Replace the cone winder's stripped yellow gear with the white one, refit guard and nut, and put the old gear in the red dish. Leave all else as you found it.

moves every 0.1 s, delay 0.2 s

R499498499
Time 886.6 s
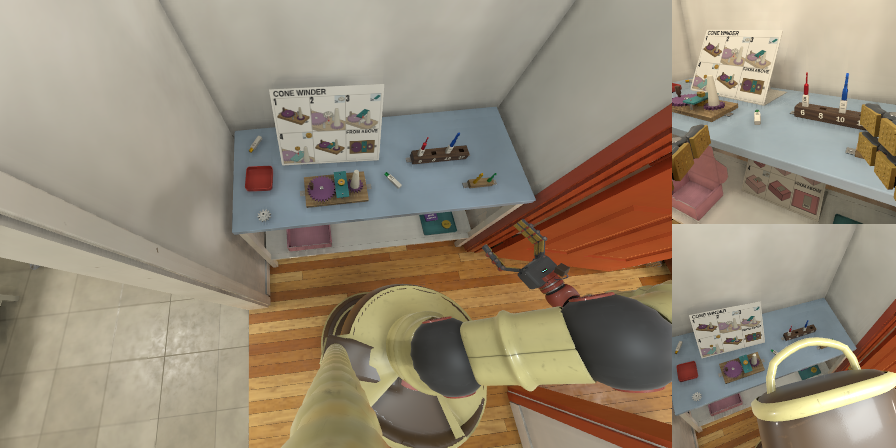C569 R631705319449507585585495552132e643599256

hold
R497498501499499500500
R494498503498498500500
R491498505497496501500
R488498506495495501500
R485497508494493501500
R482497510492492501500
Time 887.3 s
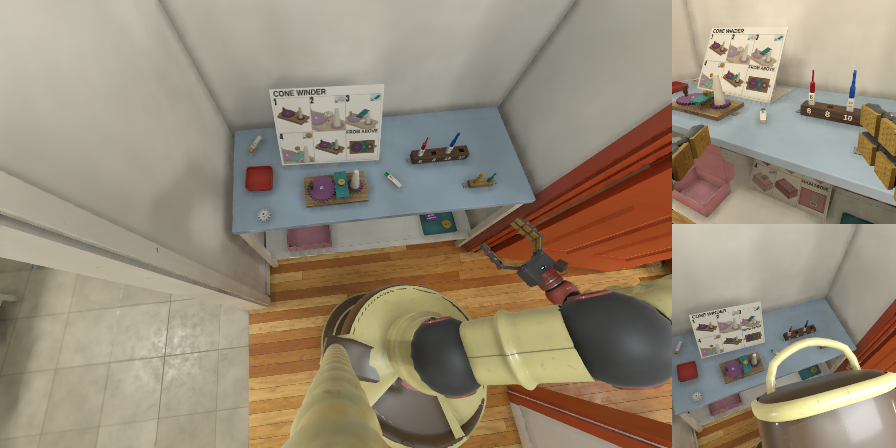C569 R629705321445509583583498555132e642597258

R479497511491491501500
R477497512489490500500
R475497512488489500500
R473497512486488499500
R471497512485488498500
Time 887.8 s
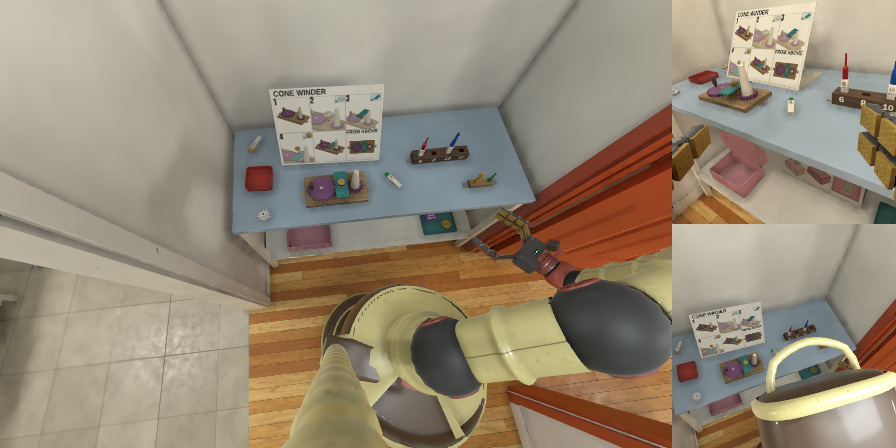C569 R618704328431523569572512568132e636589269

R470497512485488496500
R469497511484488495500
R470496511483488494500
R470495511483489492500
R470495512484490490500
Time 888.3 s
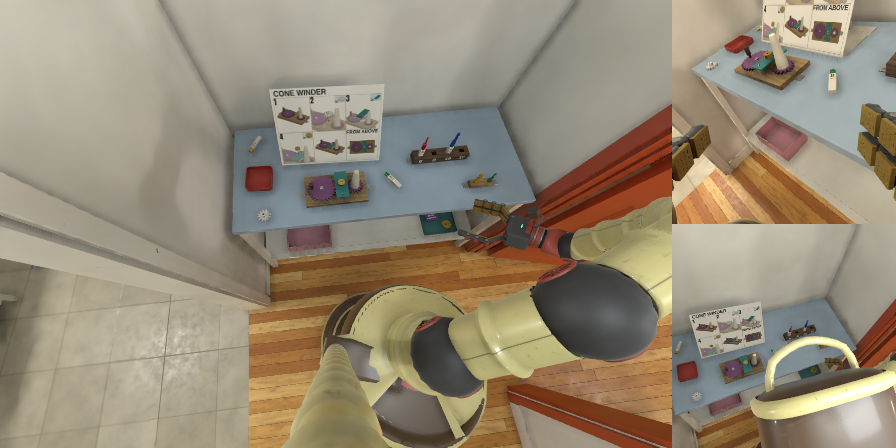C569 R602704334421544543558529576132e623577283

R470495511484491488500
R472494512485491486500
R474492513487492485500
R474490515488494484500
R475488517490495483500
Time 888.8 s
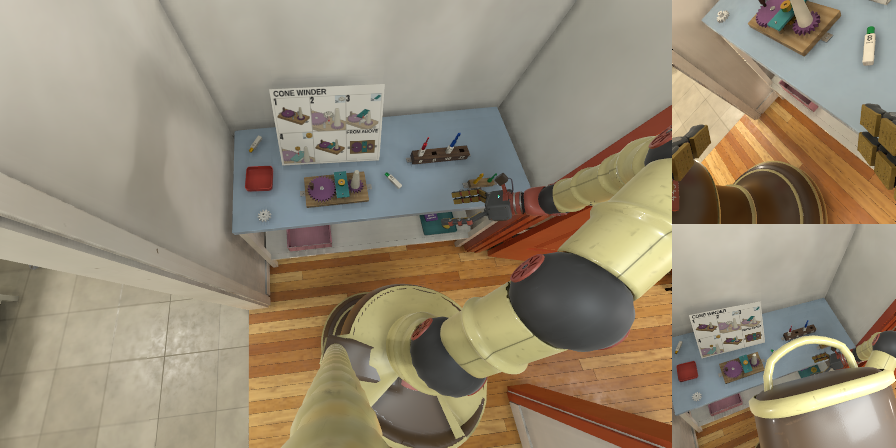C569 R588701341429569514553540575132e602562294

R474487518493496482500
R474485520496497481500
R473482521498498482500
R472479523501499483500
R471477525504500484500
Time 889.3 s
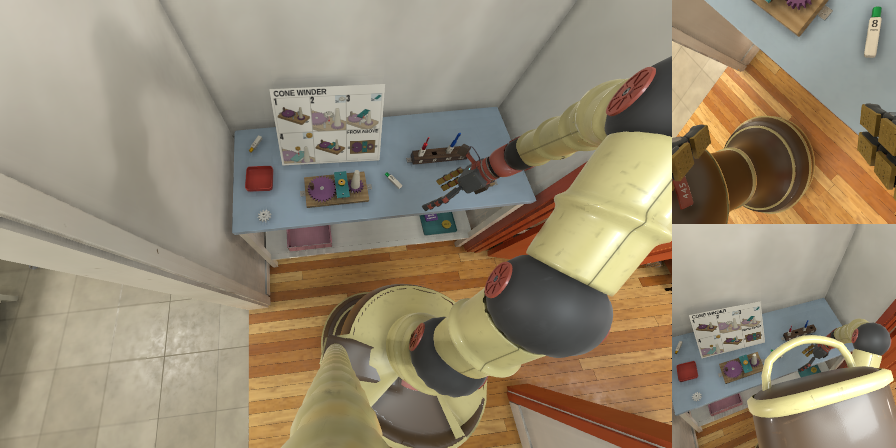C569 R577696350451587501560532573132e583551296

R469475525506501485500
R467472525507501486500
R465470525509501488500
R463469524511501491500
R462467522512501493500
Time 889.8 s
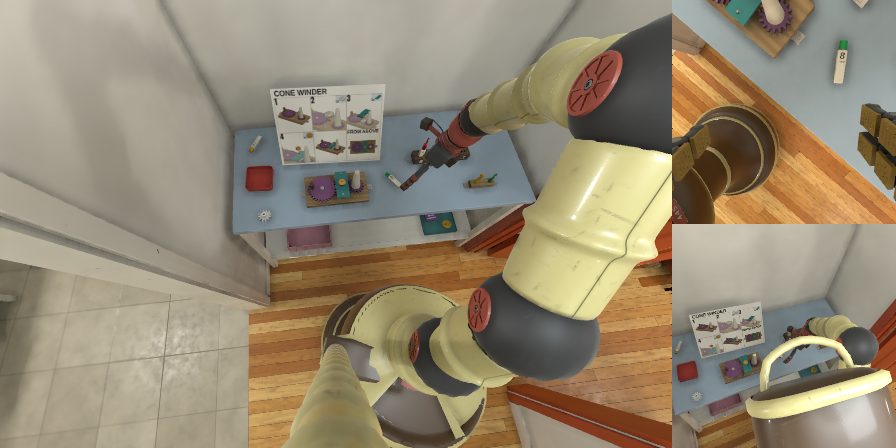C569 R559682365480597511567506574132e559538287

R461467520512501495500
R460466518512501497500
R459466515512500498500
R460466512513500500500
R461468509512500501500
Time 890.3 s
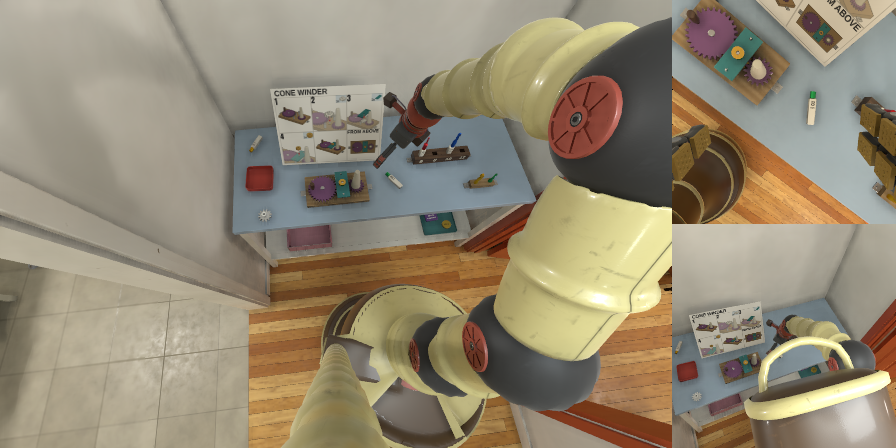C569 R538665376490594531568483572132e548531275

R463470507511500502500
R465471505510499503500
R468474503508499503500
R472476501507499503500
R476479499506499503500
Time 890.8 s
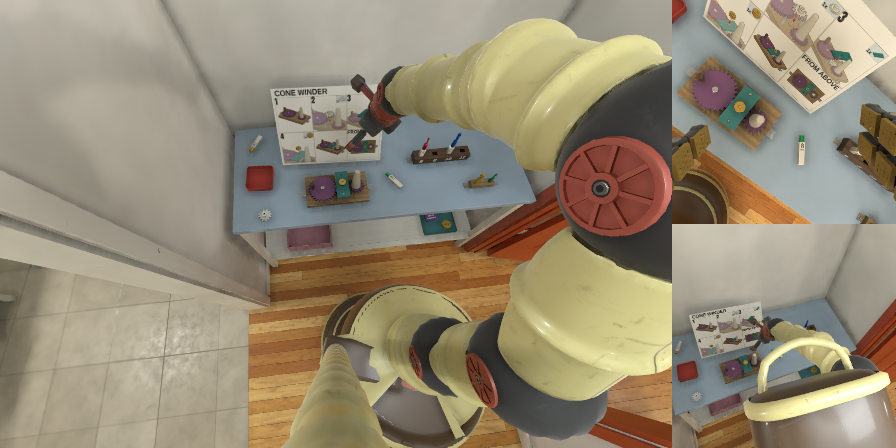C569 R521652380489587548568472568132e545528266

R480482499506499503500
R484486498504499503500
R489490498503500503500
R494493499
hold
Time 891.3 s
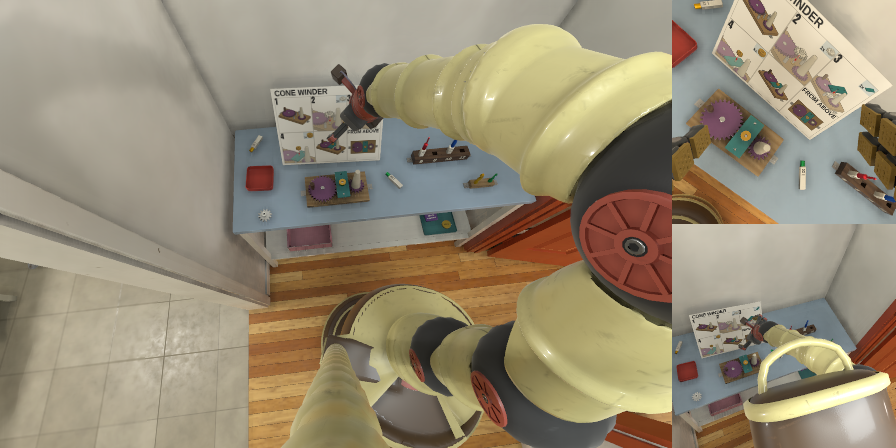C569 R509643381484581556569468565132e544527259

hold
hold
hold
hold
R501497497
R501496497
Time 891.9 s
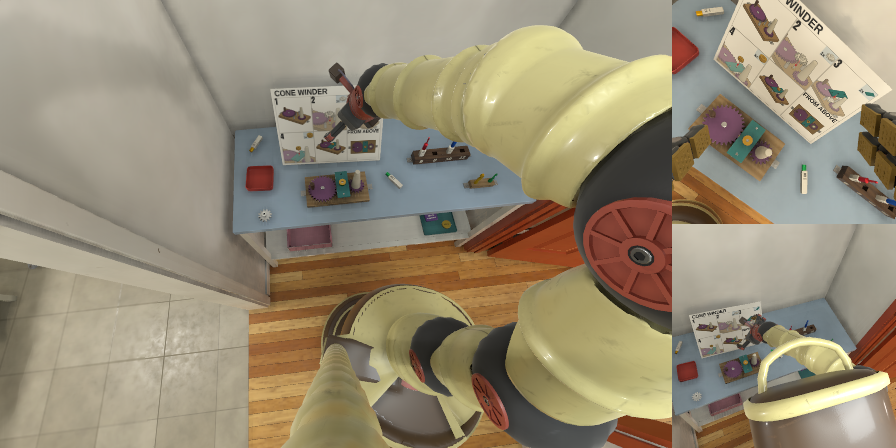C569 R508642381484581556569468565132e543527259

hold
R501498498
hold
hold
hold
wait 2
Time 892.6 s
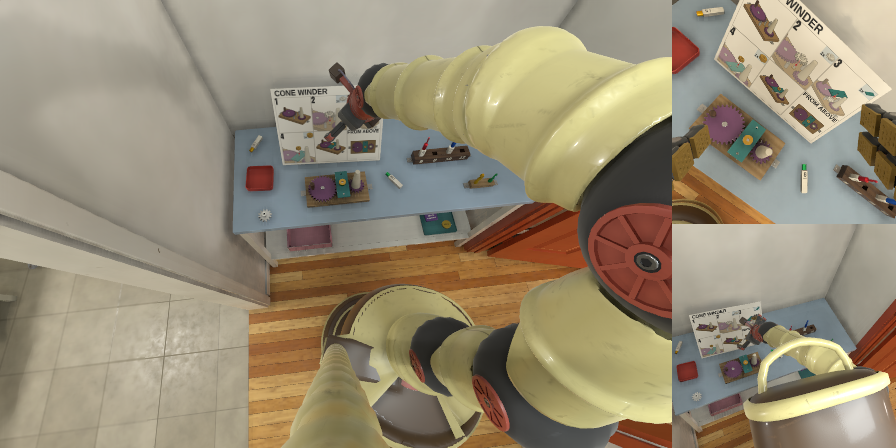C569 R508642380484581556569469565132e544527258

R501499498
R501503499e499506503
R501508499e499511503
R501514498e499517503
R501518499e499520503
R501523498e499523505
R501526499e498523506
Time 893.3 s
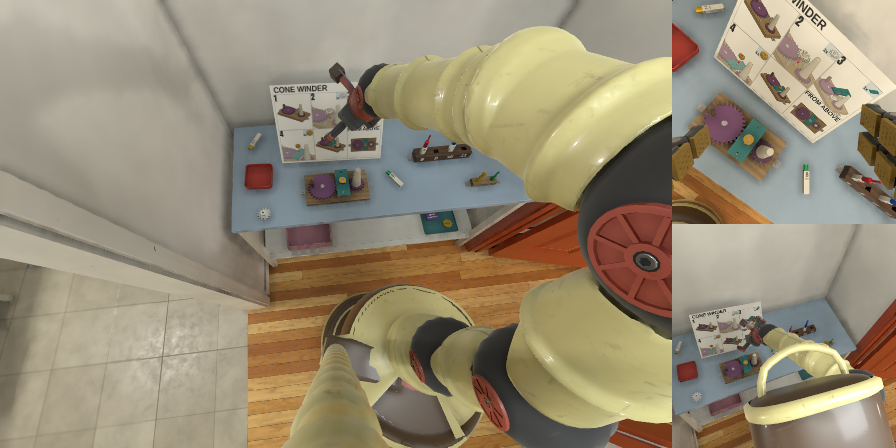C569 R508642380484581556569469565132e544527258

R501523499e499523505
R501520499e499523503
R501519498e499523502
R501519498e499522502
R501519499e499522503
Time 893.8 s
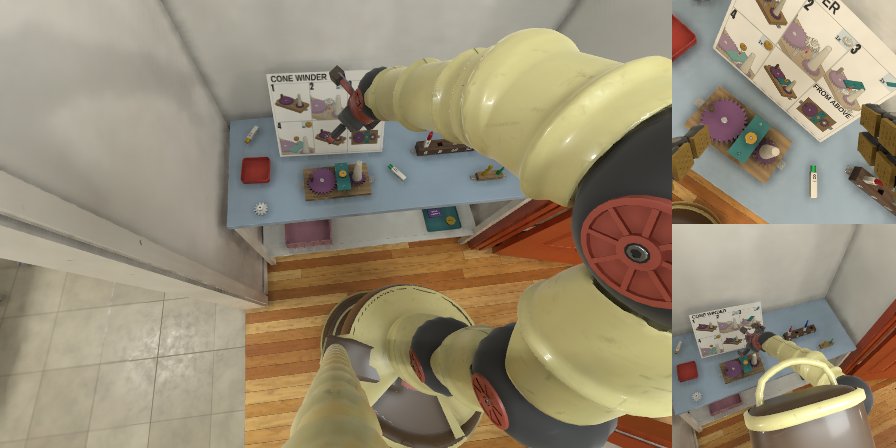C569 R508643380484581556569469565132e543527259

R500520499e499522504
R501520499e499522503
R501520499e499522503
R501518499e499522502
R501519498e499522502
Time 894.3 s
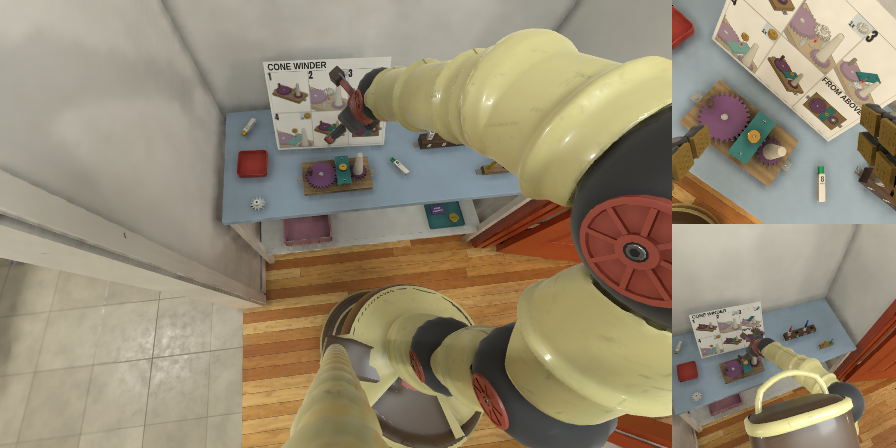C569 R508644381484581556569468565132e543527259

R501519498e499522502
R501519499e499522503
R500519499e499522503
R500520499e499522503
R501520498e499522503
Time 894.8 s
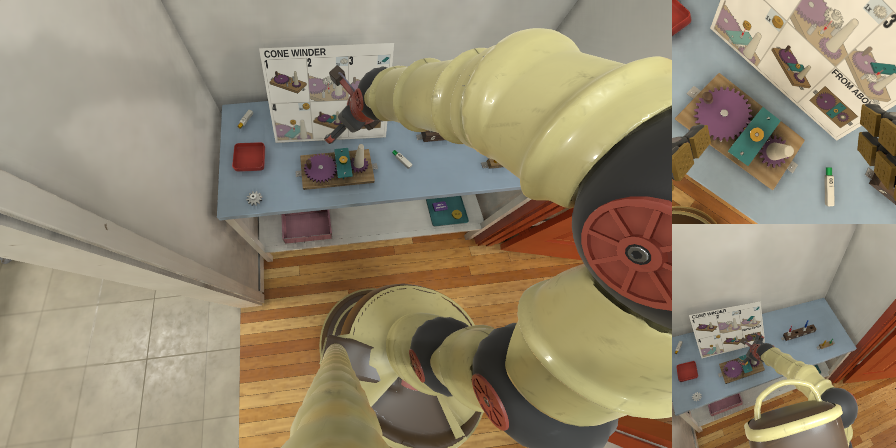C569 R508643381484581556569469565132e543527259

R501519499e499521503
R501518499e499521503
R501516499e500521501
R501511499e500519499
R501505499e500512500
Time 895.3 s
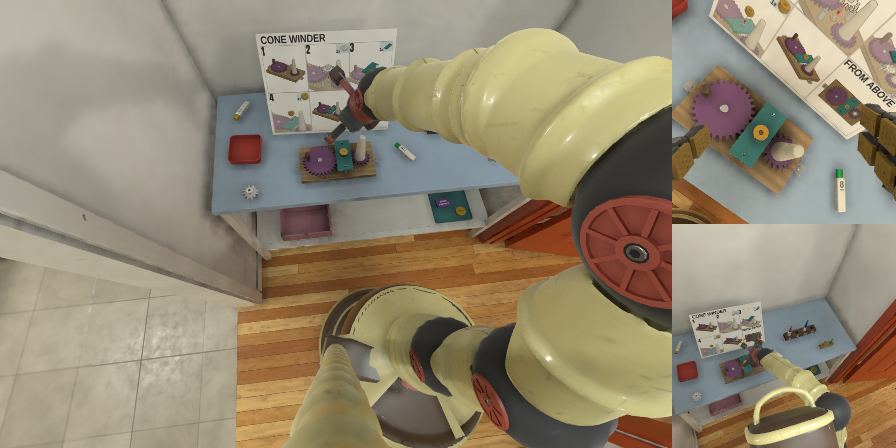C569 R508643380484581556569469565132e543527259

hold
hold
hold
hold
hold
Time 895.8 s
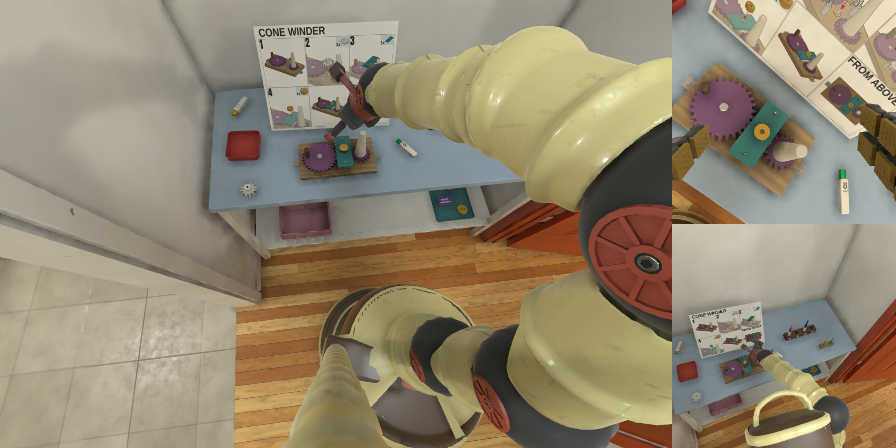C569 R508641381484581556569468565132e544527258

R500503500495499498460
R500508501489499496460
R500512504484499495460
R500513504482499494500
R500513504481499494460
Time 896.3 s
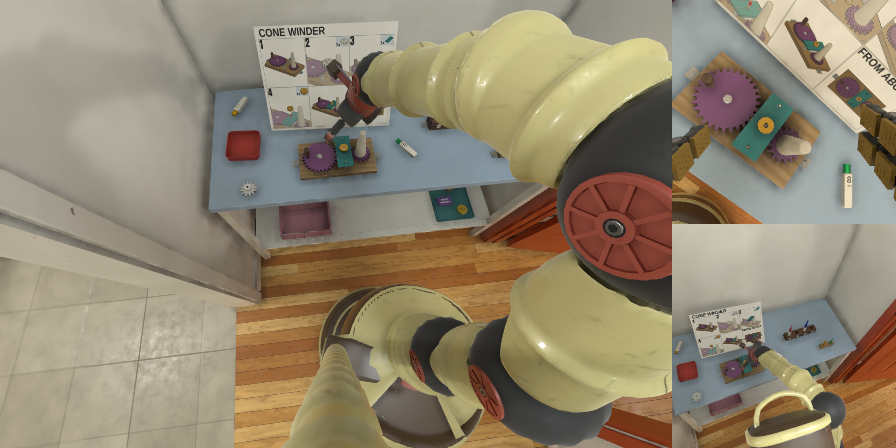C569 R508645382487589544567475570129e542528266

R500513503481499494460
R500513503481499494460
R501513503482499494460
R500511503485499495460
R500508502488499496460
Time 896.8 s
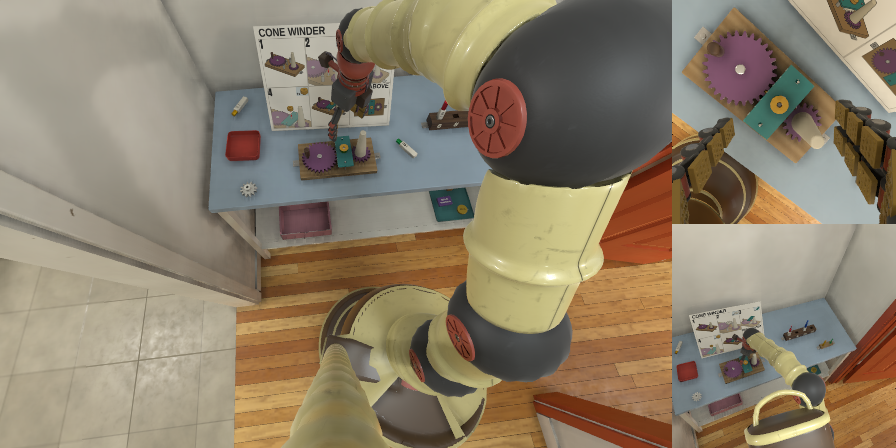C569 R508653383496599511564494577087e536535286

R501503500494499498465
R501499499
hold
R500498499500500500500
hold
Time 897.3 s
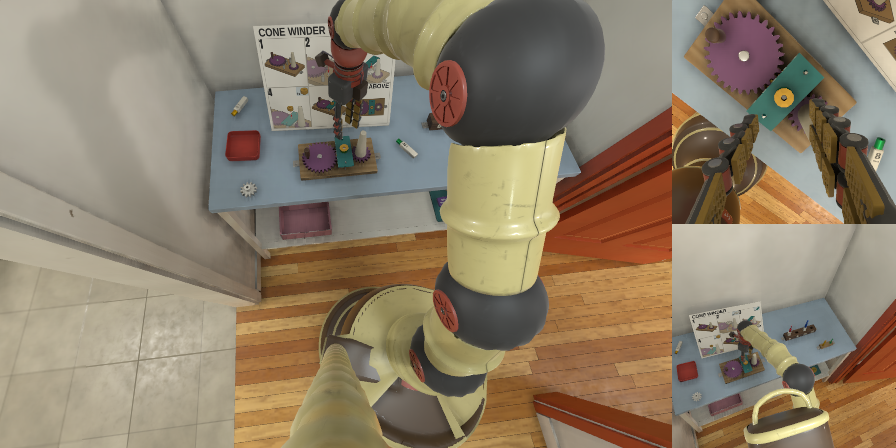C569 R508655384500600500563500578042e534539293

hold
hold
hold
R500510499500500500493
R500524499
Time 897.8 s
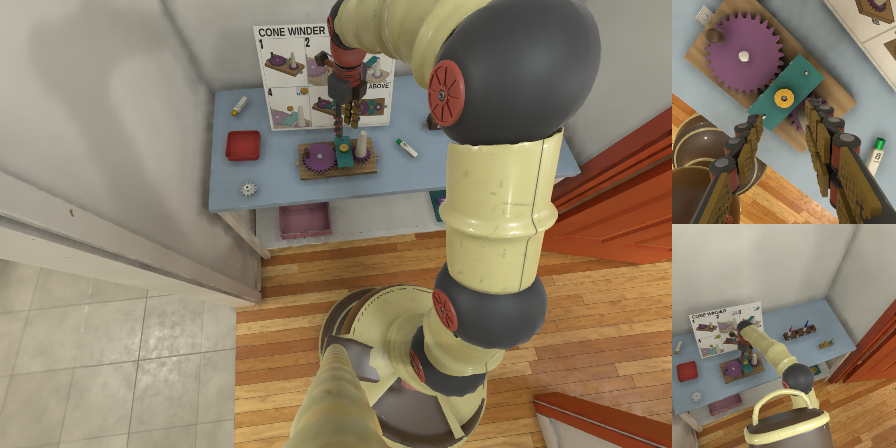C569 R508655384500600500563500578043e534540293

R500536499500499500500
R500538500
R501533498
R501524498
R501517498
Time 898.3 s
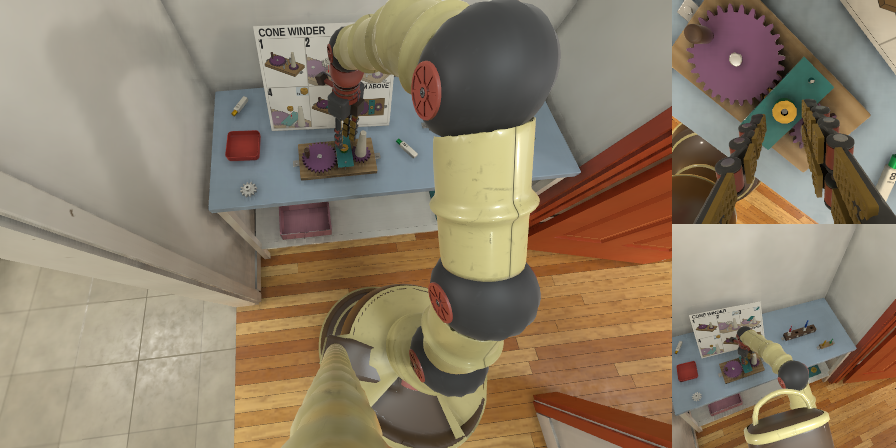C569 R508672384500600499562500578036e532545300

R501514499501500500465
R500507500
hold
hold
R501498498
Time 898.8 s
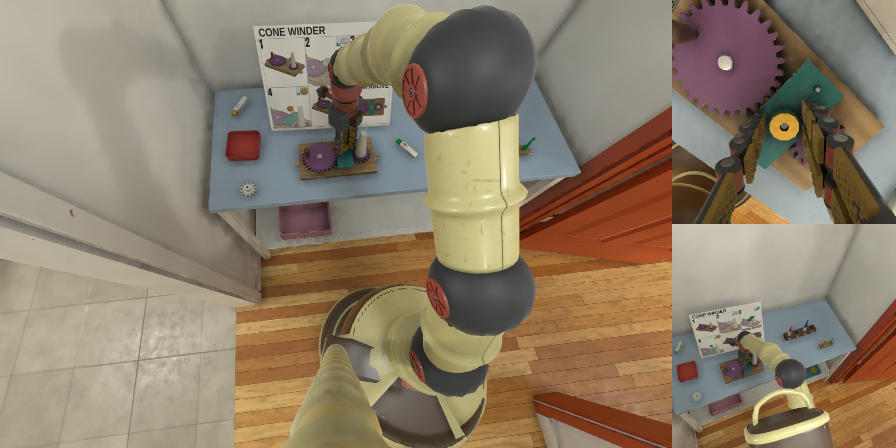C569 R508679384500600500562500578036e531547302

hold
hold
hold
hold
hold
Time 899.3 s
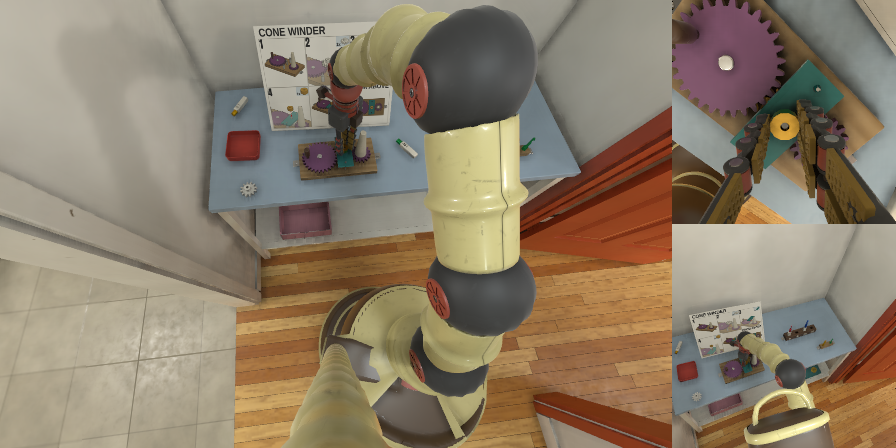C569 R508679384500600500562500578026e531547302

R501499499500496500500
R501499499500477500500
R501499499500455500500
R501499499499443500500
R501499499499441500500
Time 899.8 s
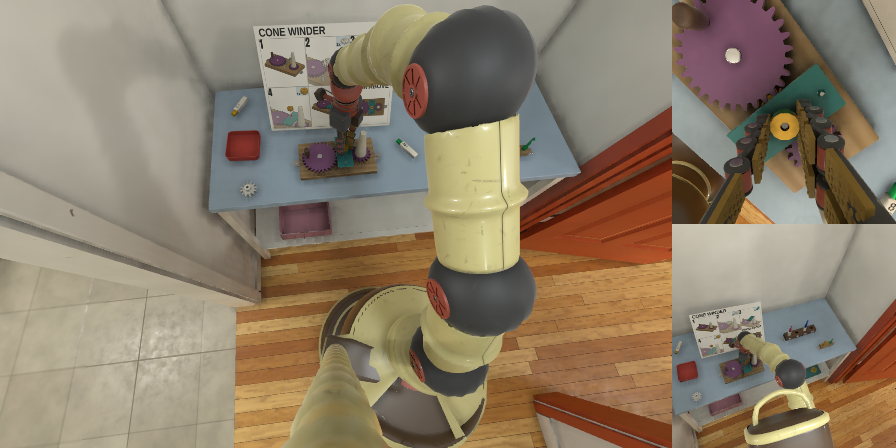C569 R508679384500600500534500594025e531547302

R501499499499441500500
R500499499499441501500
R500499499499441500500
R500499499499441500500
R500499499500441500500
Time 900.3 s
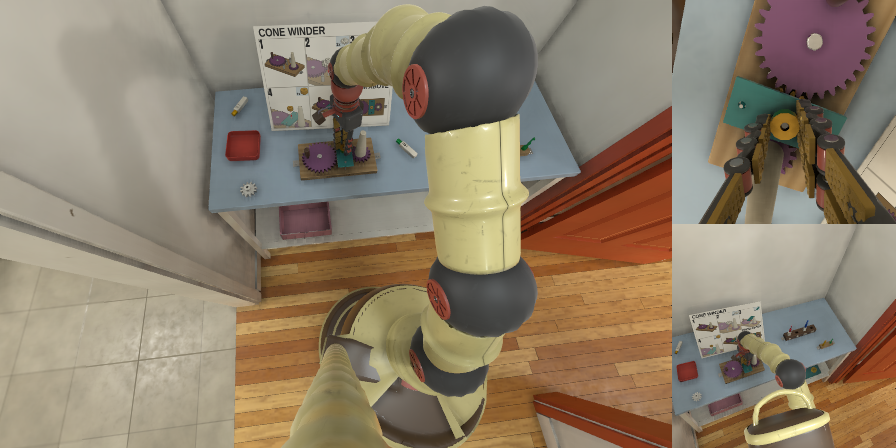C569 R508679384500600500434500575025e531548302

R500499499500441500500
R500499499499441500500
R500499499499441500500
R500499499500441500500
R500499498500441500500
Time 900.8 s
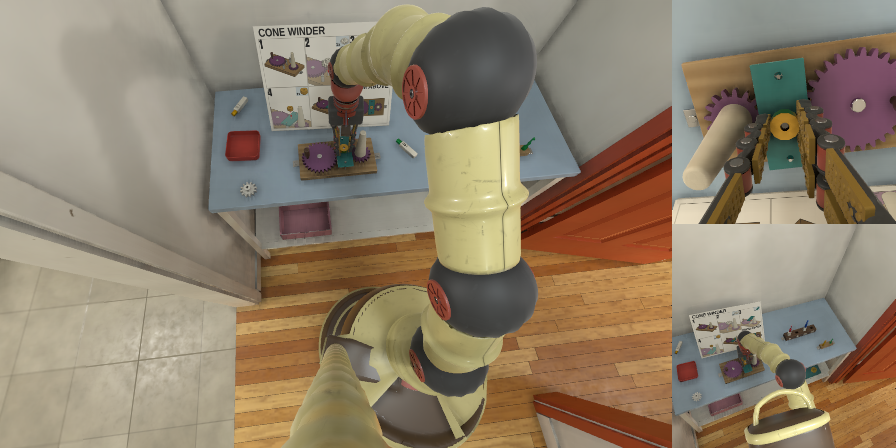C569 R508679385500600500402500478025e531548303

R500499498500441500500
R500499498500441500500
R500499498500441500500
R500499498500441500500
R500499498500441500500
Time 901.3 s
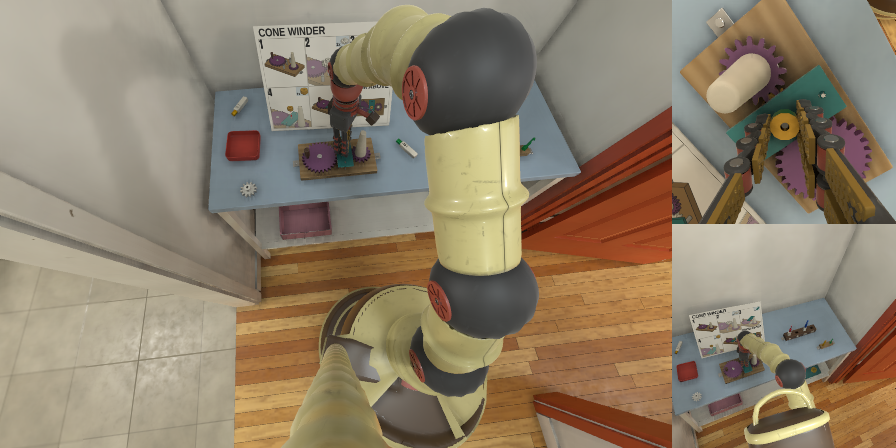C569 R508679385500600500472500404025e531548302

R500499498500441500500
R500499498499440500500
R500499498499444500510
R501499498500465500500
R501499498500487500500
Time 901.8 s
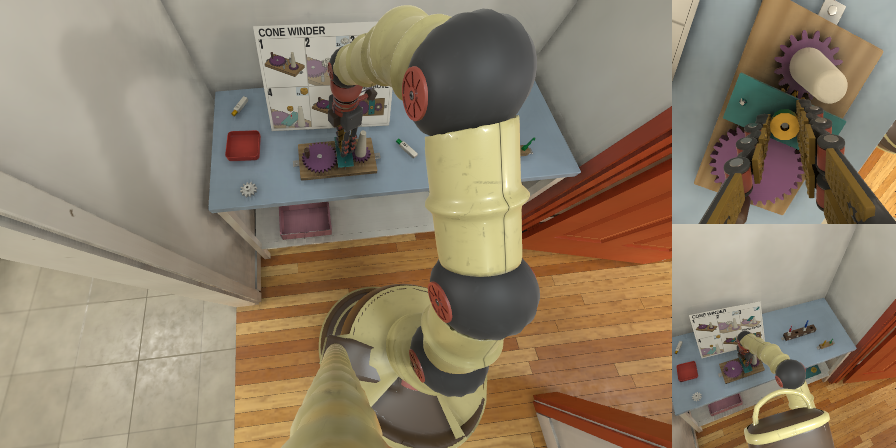C569 R507679385500600500570500429025e531548302

hold
hold
hold
R500497499500504500500
R500498499500524500500
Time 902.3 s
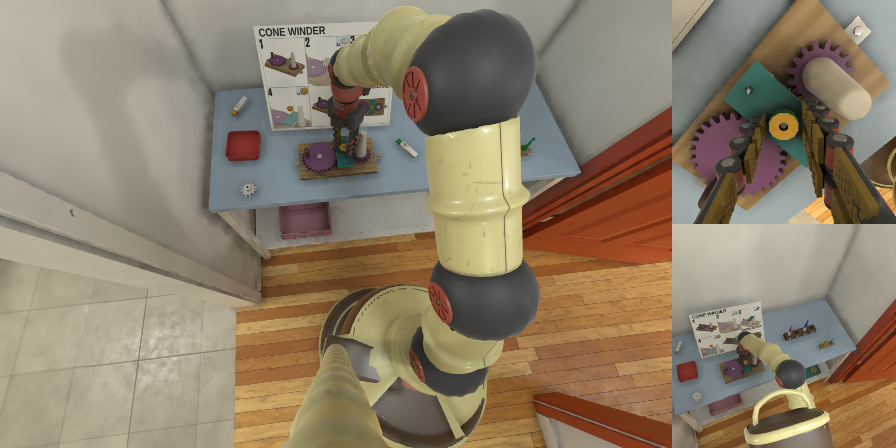C569 R508679384500600500578500437036e531548302

R500498499500545500500
R501498499500556500500
R501498499500559500500
R501498499500559500500
R501498499500559500500
